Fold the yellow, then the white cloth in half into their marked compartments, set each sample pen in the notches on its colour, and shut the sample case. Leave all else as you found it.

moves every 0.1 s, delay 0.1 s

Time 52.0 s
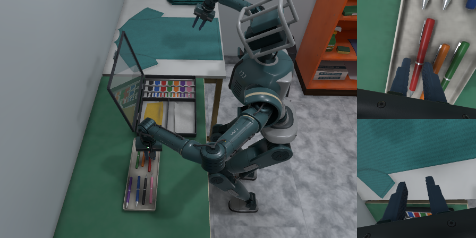C548 R525736637461592505591539488030e611721648 L469784442500600500400500499020e529716400

hold
L500501500
hold
hold
L500500500500500500480
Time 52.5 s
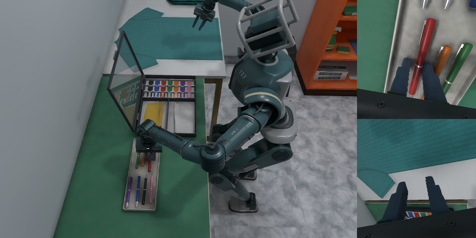C548 R525736637461592505591539488030e611721648 L468786442500600500400500499020e529717400

hold
hold
hold
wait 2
L500492500
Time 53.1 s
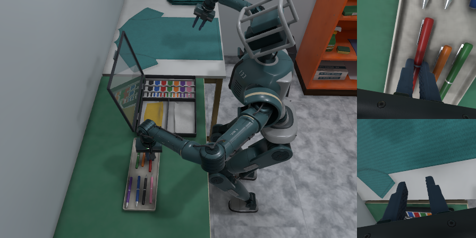C548 R525736637461592505591539488030e611721648 L468786442500600500400500499010e529717400

L500482501
L501472506500500501500
L502468515500500502500e498487503
L504475533499502504500e493487508
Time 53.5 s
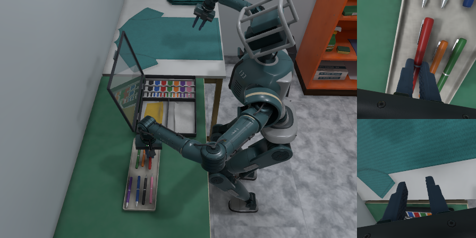C548 R525736637461592505591539488030e611721648 L469779443499600500400499499010e529715400

L505484550499503506500e485489516
L505494560500503506500e479492523
L505498564501502504500e474493531
L506501565e471495538
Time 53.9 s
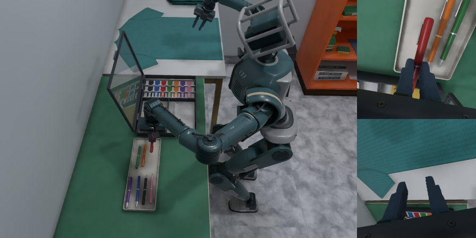C548 R525736637461592505591539488030e611721648 L470771462492600499400492502010e524710406

L506502564e472496542
L506503565e473497547
L506503565500500500500e476497550
L505503565
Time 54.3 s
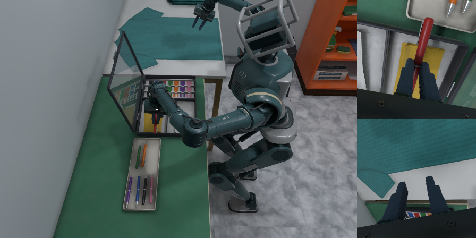C548 R525736637461592505591539488030e611721648 L472772489490600500401490503010e512708423

L505503565
L505503564
L505502564e492502558
L505503565e497501560
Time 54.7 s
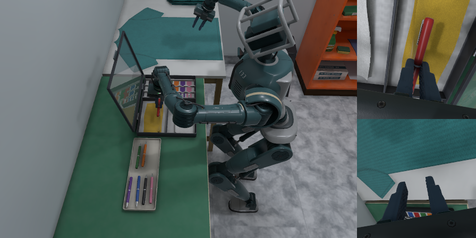C548 R525736637461592505591539488030e611721648 L474773516491600499400491503010e504709447

L505503564
L506503564
L505503559
L503502546
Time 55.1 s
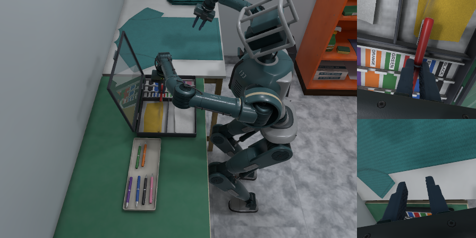C548 R525736637461592505591539488030e611721648 L477774543491600499400491502010e505711473

L502501530
L500500515
hold
hold
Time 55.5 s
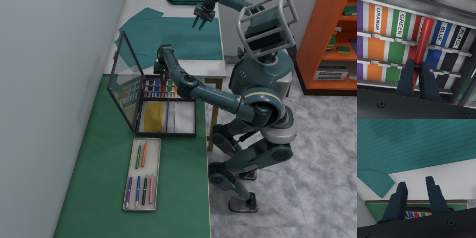C548 R525736637461592505591539488030e611721648 L478775558490600500400490503010e509714488

hold
hold
L499504500
L499509500
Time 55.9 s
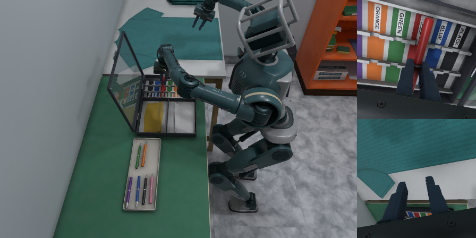C548 R525736637461592505591539488030e611721648 L478775558490600500401490503010e509714488

L500514500e500505501
L500516500e500505499
Re500500500 L500515500e500506499
L500512500501500501500e499505499
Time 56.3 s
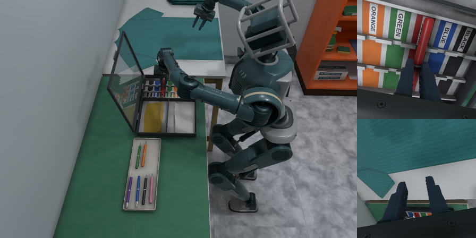C548 R525736637461592505591539488030e611720647 L478781558490600500401490503010e509716488

L500508500
L499503500
L500502500
hold
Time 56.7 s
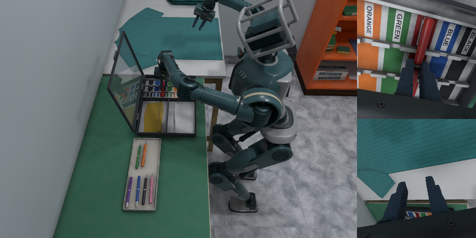C548 R525736637461592505591539488030e611721648 L478784558489599501401489503010e509718488

hold
hold
L500500500500500499510
hold
L500500500500500500500
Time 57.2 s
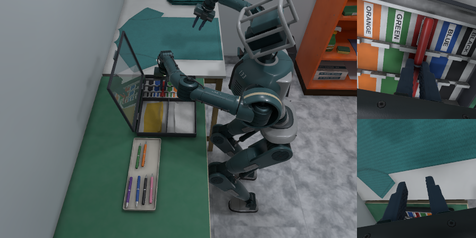C548 R525736637461592505591539488030e611721648 L478784558490600501401490503014e509718488

hold
hold
hold
L500490500
L500480498
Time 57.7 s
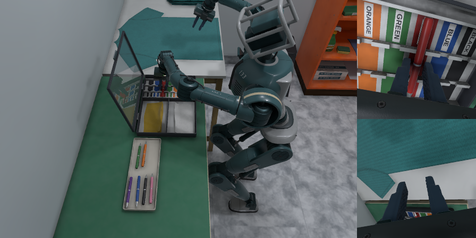C548 R525736637461592505591539488030e611721648 L478784558490599501401490503020e509718488

L498474488
L496476473
L493484456e488485455
L491493442e489486443
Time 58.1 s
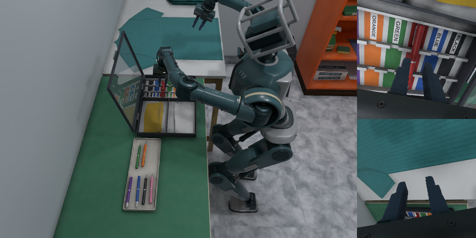C548 R525736637461592505591539488030e611721648 L477775553489599501401489503020e507713482

L491498435
L491498434
L491499435
L490499435
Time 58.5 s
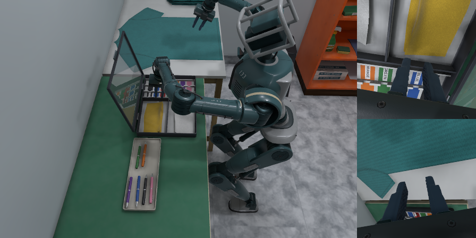C548 R525736637461592505591539488030e611721648 L473772527489599501401489503020e504709457

L490499434e511497445
L490498434e515497447
L490498435499500500500e518500450
L490499435e521501453
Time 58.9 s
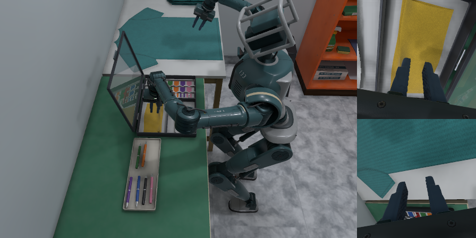C548 R525736637461592505591539488030e611721648 L469772497489599501401489503020e510709427

L490498436
L490498435
L490500435500500498500
L490503437499501495500
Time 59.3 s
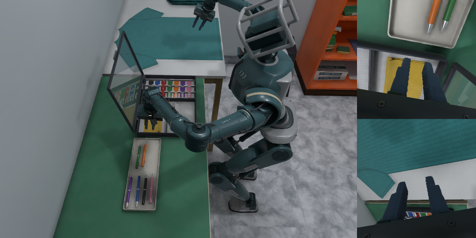C548 R525736637461592505591539488030e611721648 L465771473489599501401489503020e517710414

L492505448499501493500e512503485
L494506461499502493500
L497503480499501495500
L499501492
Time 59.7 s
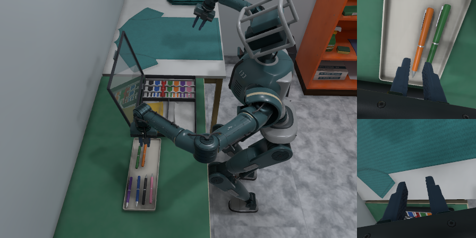C548 R525736637461592505591539488030e611721648 L462773451498600500400498505020e523712406

hold
hold
L500505501
L499511501
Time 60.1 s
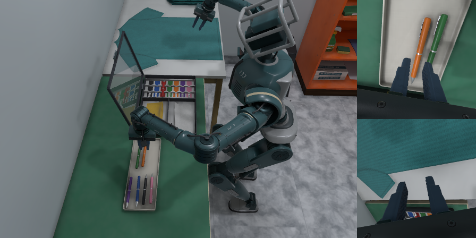C548 R525736637461592505591539488030e611721648 L462774449500600500400500505020e523713406

L499519501
L499522500
L500521500
L500517501
